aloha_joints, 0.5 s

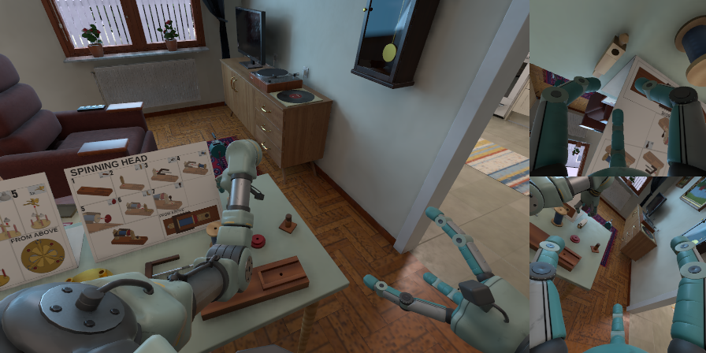R joints 33 26 -32 142 69 -80 117, 433 12 1097, 50 82 -27, 86 -48 15, 142, tips 0 -82 147, 71 41 147, -71 41 147. L joints 40 12 27 83 106 129 129, 528 537 883, 11 41 -90, -79 -51 -33, 53, tips 0 35 147, 30 -17 146, -30 -17 146. Torso joints 401. Base. Head 38 37. Camera 94 54 1450, 63 49 -60, 61 -79 0
[0.700, 0.209, 0.468, 1.445, 1.853, 2.258, 2.245, 0.37, 0.000, 0.035, 0.147, 0.030, -0.017, 0.146, -0.030, -0.017, 0.146, 0.574, 0.449, -0.552, 2.476, 1.203, -1.389, 2.044, 1.00, 0.000, -0.082, 0.147, 0.071, 0.041, 0.147, -0.071, 0.041, 0.147, 0.401, 0.000, 0.000, 0.000, 0.658, 0.645]

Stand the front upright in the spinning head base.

[0.838, 0.286, 0.571, 0.960, 2.067, 2.019, 2.303, 0.38, 0.000, 0.035, 0.146, 0.030, -0.017, 0.146, -0.030, -0.017, 0.146, 0.574, 0.449, -0.552, 2.479, 1.203, -1.391, 2.046, 1.00, 0.000, -0.082, 0.147, 0.071, 0.041, 0.147, -0.071, 0.041, 0.147, 0.401, 0.000, 0.000, 0.000, 0.658, 0.645]
